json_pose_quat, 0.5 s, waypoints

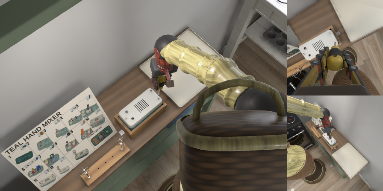R 478 91 308, 6 1 -100, -7 -100 -1, 30. Base. Camera -38 339 1439, 39 -13 -91, -33 -94 -1
{"arm": {"position": [0.478, 0.091, 0.308], "rotation": [0.004, -0.999, 0.036, -0.029], "gripper": 0.030}, "base": [0.000, 0.000, 0.000]}

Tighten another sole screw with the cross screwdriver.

{"arm": {"position": [0.480, 0.088, 0.308], "rotation": [0.013, -0.856, -0.517, -0.026], "gripper": 0.021}}
